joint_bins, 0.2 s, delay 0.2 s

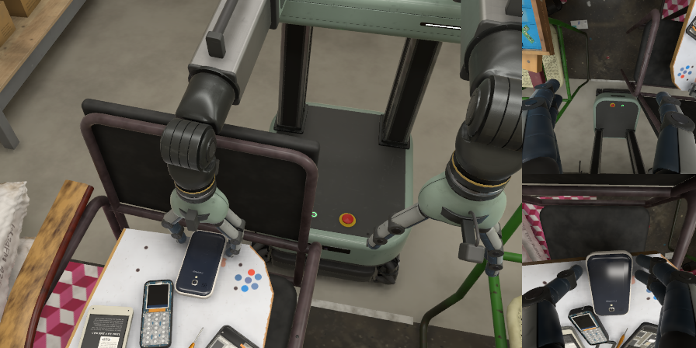R joints 6 80 149 1 -79 -97, 608 -226 16, 1 2 -100, -1 100 2, 72, tips 0 -45 145, 12 44 146, -12 44 146. L joints -6 97 198 0 -97 96, 661 107 189, 0 0 -100, 0 -100 0, 126, tips 0 75 145, 12 -74 147, -12 -74 147. Torso joints 554. Camera 1014 -54 739, -61 -12 -78, -19 98 0

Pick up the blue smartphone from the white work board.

128 128 128 128 128 128 121 128 129 128 128 127 128 128 127 128 128 128 128 128 128 128 255 128 128 128 128 128 128 128 128 128 128
